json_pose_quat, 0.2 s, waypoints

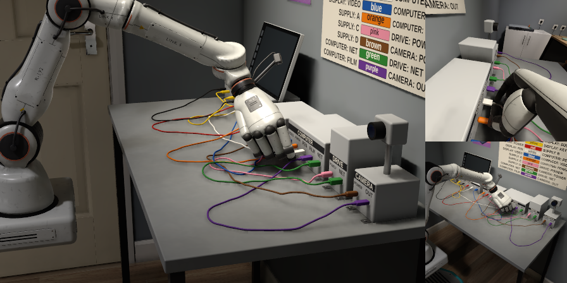R 719 -176 827, 47 -2 -88, -14 -99 -5, 2, tips 24 50 155, 25 84 157, 9 62 105, -14 57 94, -30 55 85. Base. Camera 194 -1503 1327, 23 92 -31, 97 -24 -1
{"arm": {"position": [0.719, -0.176, 0.827], "rotation": [0.009, -0.967, 0.076, -0.242], "gripper": 0.002, "thumb": [0.024, 0.050, 0.155], "index": [0.025, 0.084, 0.157], "middle": [0.009, 0.062, 0.105], "ring": [-0.014, 0.057, 0.094], "little": [-0.030, 0.055, 0.085]}, "base": [0.000, 0.000, 0.000]}

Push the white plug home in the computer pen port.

{"arm": {"position": [0.719, -0.176, 0.826], "gripper": 0.000, "thumb": [0.025, 0.054, 0.155], "index": [0.026, 0.079, 0.157], "middle": [0.009, 0.062, 0.106], "ring": [-0.014, 0.058, 0.093]}}
